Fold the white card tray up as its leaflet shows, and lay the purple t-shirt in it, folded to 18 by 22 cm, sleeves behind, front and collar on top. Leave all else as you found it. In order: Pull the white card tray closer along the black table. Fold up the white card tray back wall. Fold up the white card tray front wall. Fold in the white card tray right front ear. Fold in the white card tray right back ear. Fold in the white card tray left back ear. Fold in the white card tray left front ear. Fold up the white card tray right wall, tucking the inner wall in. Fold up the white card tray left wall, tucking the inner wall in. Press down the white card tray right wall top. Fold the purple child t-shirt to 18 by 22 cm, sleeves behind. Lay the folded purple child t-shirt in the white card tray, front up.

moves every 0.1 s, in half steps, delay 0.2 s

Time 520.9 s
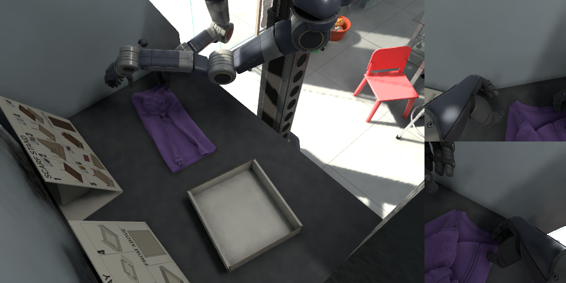C555 R437741498484598487438501579028t515524624i521566625m504567625r487568622l473568609e500713549 L406717479505598517587504451036t515479624i521428625m504427625r487427622l472425609e500682457

R504504496t500505500i500495500m500495500r500495500l500495500
R506504494t500505500i500494500m500494500r500495500l500495500
R506504494t500506500i500494500m500494500r500495500l500495500
Rt500506500i500494500m500494500r500495500l500495500
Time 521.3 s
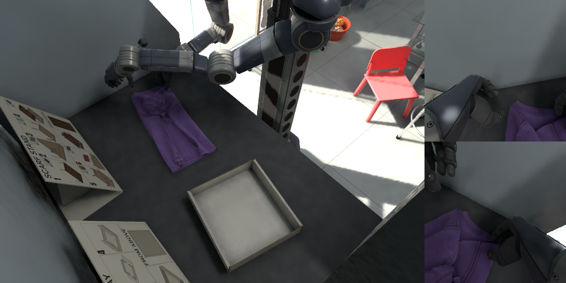C555 R437741498484598486438501579018t515528625i521560626m504563626r487561622l472562609e500713549 L406717479505598517587504451036t515479624i521428625m504427625r487427622l472425609e500682457

R504506496t501506499i500493499m500494499r500495500l500495500
Rt501507499i500493499m500493499r500495500l500495500
R504504498t500507499i500494498m500493499r500494500l500495500
Rt500506500r500494500l500495500
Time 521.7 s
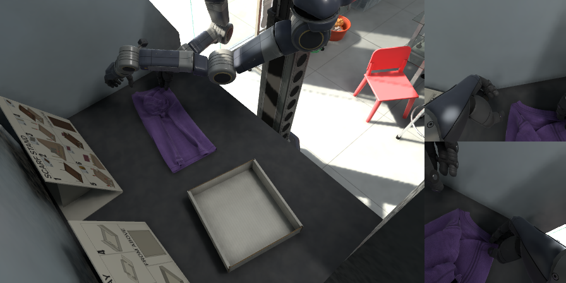C555 R438741497483598487438500579008t515532625i521553626m504558626r487555622l472555609e499713548 L406717479505598517587504451036t515479624i521428625m504427625r487427622l472425609e500682457

Rm500493499
Rt500501499m500493499
Rt500501499m500492499
Rt501511497i499498499m500495497
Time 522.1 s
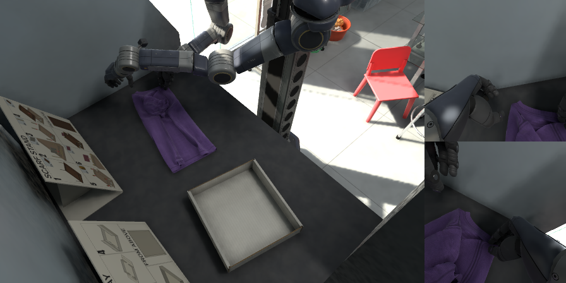C555 R438741497483598487438500579002t515535625i522550625m504555627r487548622l472549609e499713548 L406717479505598517587504451036t515479624i521428625m504427625r487427622l472425609e500682457

R504506496500500500500t503526491i498491496m501492495
Rt505538482i498484492m501490493
Rt505539479i498481490m501489493
Rm501489494
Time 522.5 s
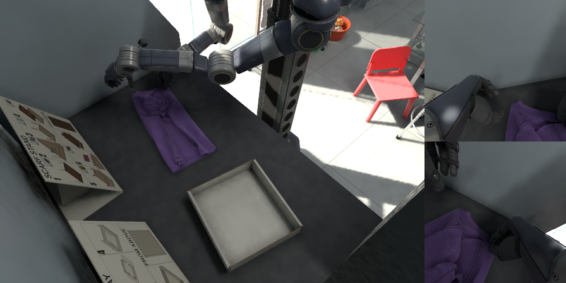C555 R438741497483598487438500579000t515538625i521551625m504552626r487547622l472549609e499713548 L406717479505598517587504451036t515479624i521428625m504427625r487427622l472425609e500682457

hold
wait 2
R504498500500492500500 L502506502500502500500
R504494500498484502500 L504512506498504500500
R504492500498482504500 L504514508498504502500
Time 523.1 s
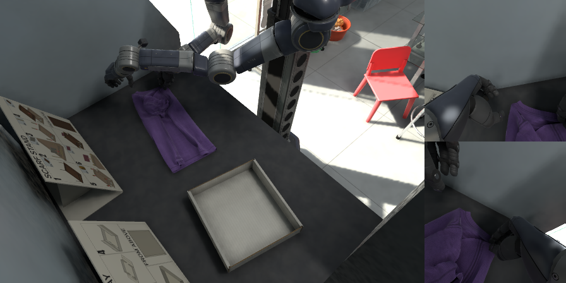C555 R438741497483598487438500579000t515540624i522551625m505552625r487547622l472549609e499713548 L406717479505598517587504451036t515479624i521428625m504427625r487427622l472425609e500682457

R504490500498482504500t504534483i498482492m500490495 L504516508498502502500
R504490500496482504500t503527488i498486494m500493496 L506518506496502502500
R504492500496480502500t502518493i499490496m500495497 L506520506496504502500
R504492500498476502500 L504524508494506502500
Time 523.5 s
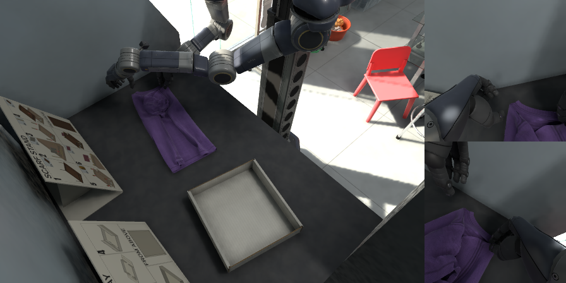C555 R438740496483597483429500570000t515540624i521551625m504552625r487547622l472549609e499711554 L406720481505599515586504449036t515479624i521428625m504427625r487427622l472425609e501683457

R502492500498470502500t502519493i499489496m501494498 L504528510492508502500
R502492500498468500500i499489496 L504530510492510504500
R502492500498468500500 L506532508492510504500
R502492500498466502500e496472546 L506532508490508502500
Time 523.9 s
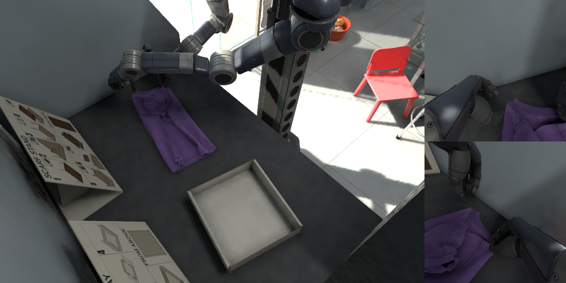C555 R439738496485596478417500555000t514540624i521552626m504551625r487547622l472549609e500708562 L406726482504599511584502445036t515479624i521428625m504427625r487427622l472425609e501683458

R502492502498468502500e494470544 L504530506490508502500
R502494502500482502500 L502518504
R502498500
hold
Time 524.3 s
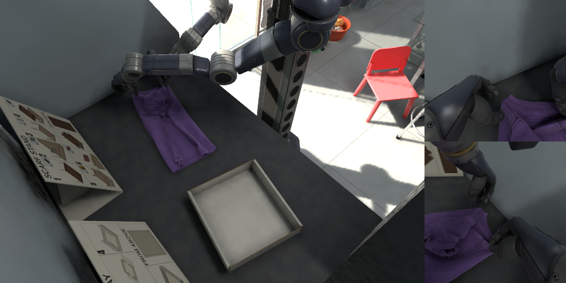C555 R439737496491596474406500533000t515539625i521551626m504551626r487547622l472549609e500702572 L407733484503600503580500440036t515479624i521428625m504427625r487427622l472425609e502684458

R502500498500500500500
L504498500
hold
L504500500
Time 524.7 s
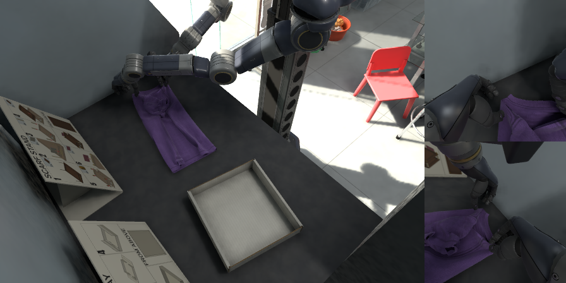C555 R439737496491596474405500531000t515539625i521551626m504551626r487547622l472549609e500702573 L407734484502600503579500439036t515479624i521428625m504427625r487427622l472425609e502684458

L504506500
L504514502
L504518502
L504518502
L506518502
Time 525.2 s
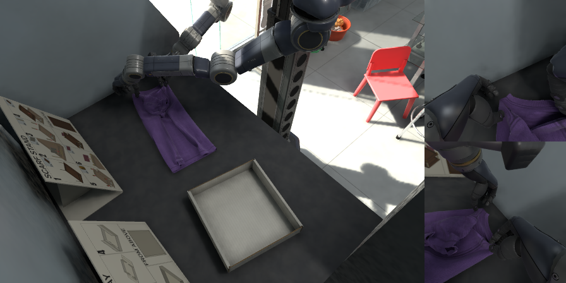C555 R439737496491596474405500531000t515539625i521551626m504551626r487547622l472549609e500702573 L407736484502600503579500439036t515479624i521428625m504427625r487427622l472425609e502684458

L506518502
R504498500 L504510502
hold
hold
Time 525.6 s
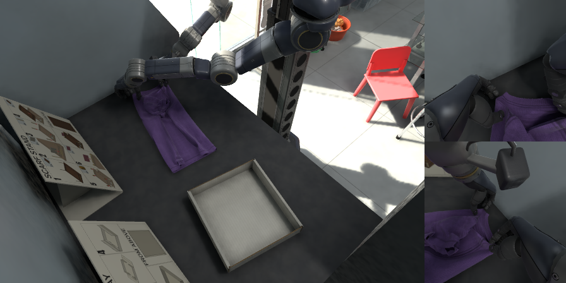C555 R439737496491596474405500531000t515539625i521551626m504551626r487547622l472549609e500702573 L408741484502600503579500439036t515479624i521428625m504427625r487427622l472425609e502685458

hold
Lt501500500
L502500500
L502502500
hold
L504502500
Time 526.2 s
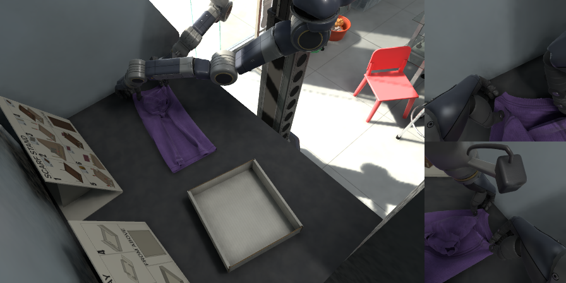C555 R439737496491596474405500531000t515539625i521551626m504551626r487547622l472549609e500702573 L408741485502600503579500439036t515479624i521428625m504427625r487427622l472425609e502685458

hold
hold
Lt501500501
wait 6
L504504500t501493500i500505500m500505500r500506500l500505500
L506504498
Lt500493499i500505500m500506500r500506500l500505500
L506504498t500492499i500505500m500506500r500506500l500505500
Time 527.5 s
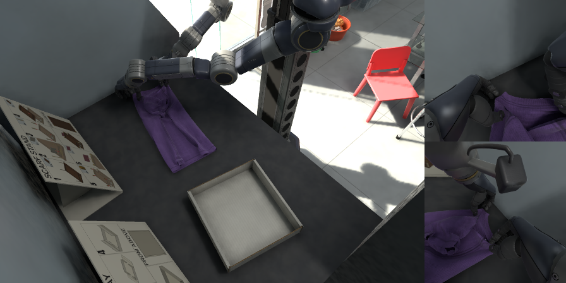C555 R439737496491596474405500531000t515539625i521551626m504551626r487547622l472549609e500702573 L408741484502600503579500439034t515478625i521429625m504429626r487429622l472427609e502684458

L508504498i500505500m500505500r500506500l500505500
L508504498i500505500m500506500r500506500l500506500
L508504498t500494500i500505500m500506500r500506500l500506500
L508504498t500494500i500505500m500506500r500506500l500506500
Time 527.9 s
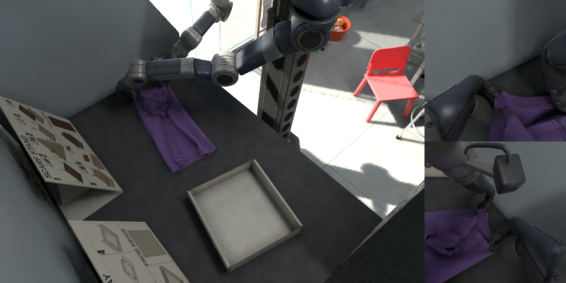C555 R439737496491596474405500531000t515539625i521551626m504551626r487547622l472549609e500702573 L408741484502600503580500439022t515473625i521436625m504436626r487437622l472434609e503686458

L506504498t501493500i500506500m500506500r500506500l501506500
L506504496t501492500i500506500m500506500r500506500l501506500
L508506496t501493499i500506500m500506500r500506499l500506500
Lt500497499i500507500m500506500r500506499l500506500
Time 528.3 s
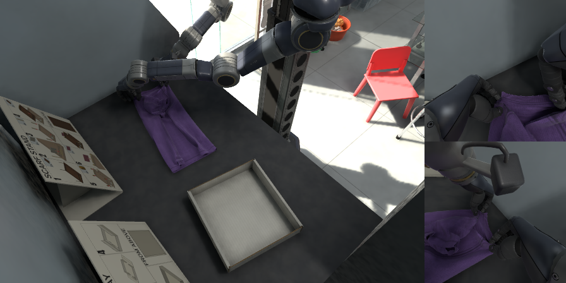C555 R439737496491596474405500531000t515539625i521551626m504551626r487547622l472549609e500702573 L409741483502600503580500439011t514469625i521442626m504444626r487445622l472441609e504687458

Li500507499m500506499l500506500
Lt500495499i500505499m500502499
Lt502480494i499509496m500504497
Lt504466486i498515493m501508495
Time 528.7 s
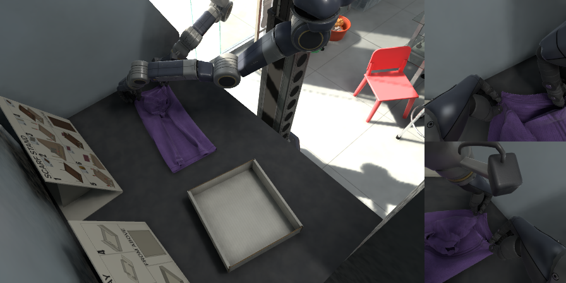C555 R439737496491596474405500531000t515539625i521551626m504551626r487547622l472549609e500702573 L410741483502600503580500439002t515467625i521448626m504451626r487452621l472449610e504688458

Lt505460479i498520490m501510494
hold
hold
hold
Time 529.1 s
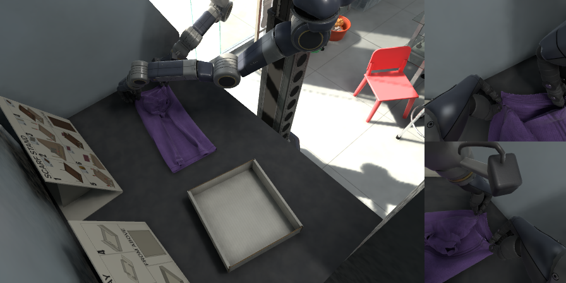C555 R439737496491596474405500531000t515539625i521551626m504551626r487547622l472549609e500702573 L410741483502600503580500439000t515463625i521448626m505451625r487453621l472451610e504688458

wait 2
R500494500502498500500 L504494498502502500500
R500488498504498502500 L504484496506502500500i498522489
R502486498504496502500 L504478496508500502500
R502486496504496502500 L504474494506500502500
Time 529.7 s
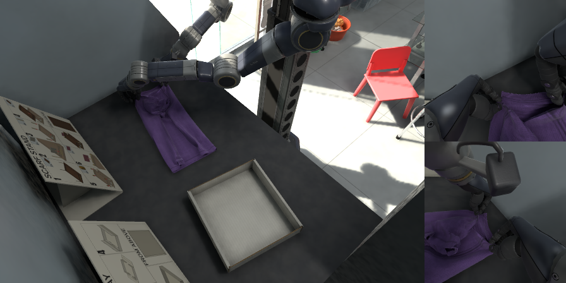C555 R439736496492596475405499530000t515539625i521551626m504551626r487547622l472549609e499702572 L410740482502600504579501439000t515462624i521448626m506451625r487453621l472451610e504688458

R502484496506498502500 L504472494506502500500
R502482494506498502500 L504472492506502500500
R502480492506498502500 L504472490508502502500
R504476490504498504500 L504470488508502502500
